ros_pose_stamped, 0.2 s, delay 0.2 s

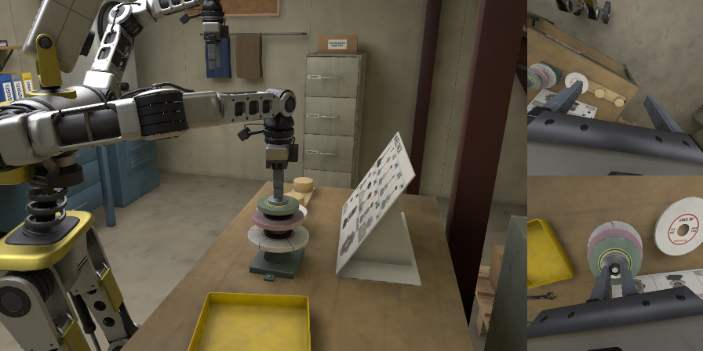R 554 -27 193, 0 0 -100, 11 99 0, 18. L 367 374 458, 0 0 -100, 0 100 0, 110. Base. Camera 530 -949 544, -1 95 -32, 100 1 -1
right_pose: {position: {x: 0.5543, y: -0.0265, z: 0.1930}, orientation: {x: 0.057, y: 0.998, z: 0.001, w: 0.001}}
right_gripper: {position: 0.0180}
left_pose: {position: {x: 0.3673, y: 0.3741, z: 0.4584}, orientation: {x: -0.001, y: 1.000, z: 0.000, w: 0.000}}
left_gripper: {position: 0.1100}
base: {forward: 0.0000, left: 0.0000, turn_left: 0.000}

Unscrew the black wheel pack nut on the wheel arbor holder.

right_pose: {position: {x: 0.5543, y: -0.0264, z: 0.1930}, orientation: {x: -0.251, y: 0.968, z: 0.001, w: 0.001}}
right_gripper: {position: 0.0000}
left_pose: {position: {x: 0.3672, y: 0.3741, z: 0.4585}, orientation: {x: -0.001, y: 1.000, z: 0.000, w: 0.000}}
base: {forward: -0.0002, left: 0.0000, turn_left: 0.000}
